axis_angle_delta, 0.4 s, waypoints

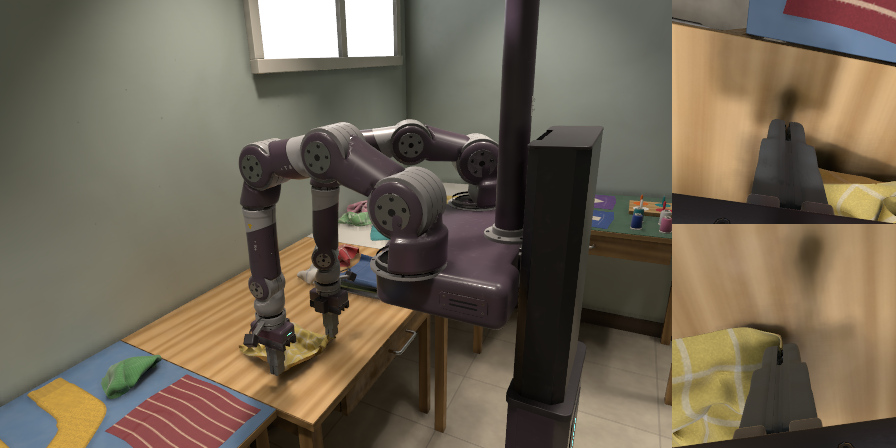R 390 -18 823, 0 0 -100, -100 2 0, 2. L 407 187 833, 1 0 -100, 100 1 1, 2. Base. Camera -238 831 1485, 54 -78 -32, -83 -55 -7

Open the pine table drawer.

right position: 1.2 -5.5 14.2; rotation: 0.03 0.02 1.00 1.8; gripper: 0.6
left position: -0.5 -3.3 13.0; rotation: 0.04 0.95 -0.31 0.2; gripper: 0.0
base: 0.0 0.0 0.0
